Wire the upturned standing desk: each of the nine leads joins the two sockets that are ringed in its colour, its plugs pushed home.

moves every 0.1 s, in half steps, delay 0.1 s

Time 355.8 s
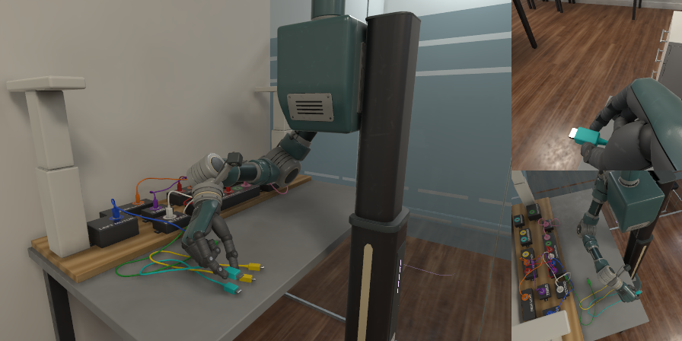C515 R487578380554577465445500416004t516534624i516561625m507545564r490542557l478541552e517558485

R500386507t501512497i502488496e428436530
R497384515t501513496i502486495e420416542
R496384519e420400549
R498386523t502514495e425388555
R499390529498500499500e437380556
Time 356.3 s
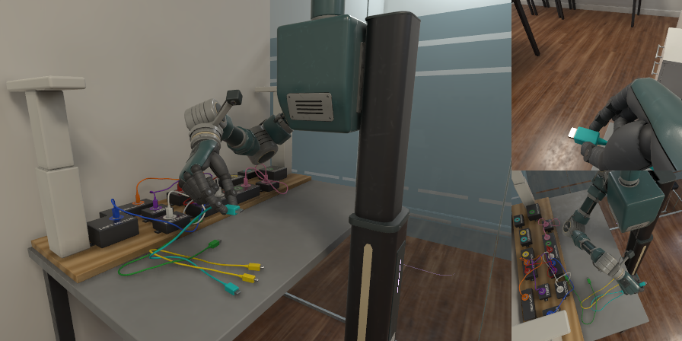C515 R487549383554577465446500416004t516534624i516561625m507545563r490543556l478542551e499540494

R500394542t501509497i501491497m500501500e453374565
R501402552t501510497i501489497e471374570
R502416553t501512496i502487496e486384566
R504436544t501514496i502486495e498408555
R503464524e503452531
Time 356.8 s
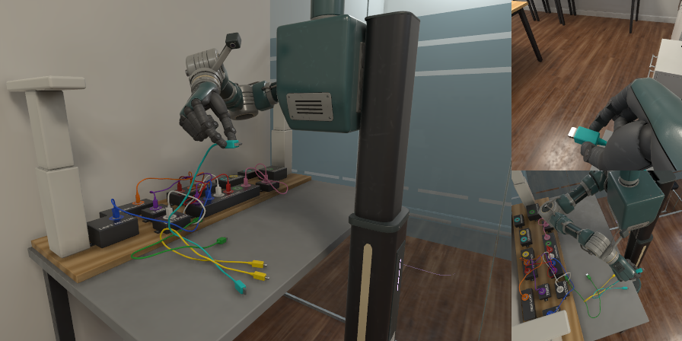C515 R487523394554577465445500416004t516534624i516561625m507545563r490543556l478542551e488508510

R503488507500500500500e502484511
Rt501509497i501491497
Rt501505499i501495499
hold
Rm500499501r500500501
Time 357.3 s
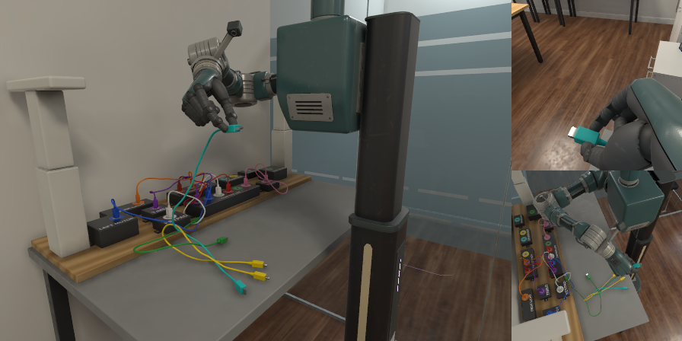C515 R488518397554576465445500416004t516534624i515561625m507545563r490543556l478542551e488501514

Rt500506498l501499501
R499502497
hold
hold
hold
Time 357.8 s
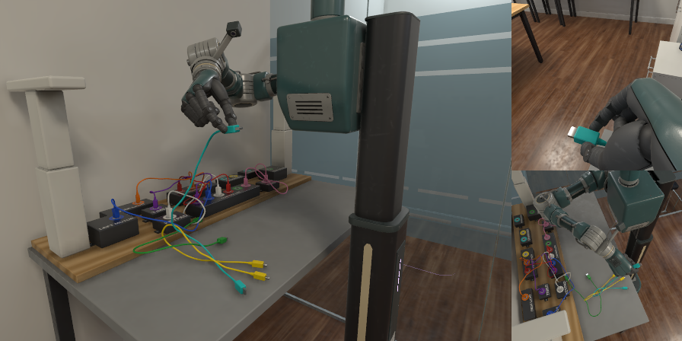C515 R487519397554576465445500416004t516534624i516562625m507544563r490543557l479541552e488501513

R497506505500504500500e505494511
R485516514499510502500e510484524
R469532527501520503500e519482543
R455544540502530501500
R447552548500536500500e535522548
R443558550500538500500
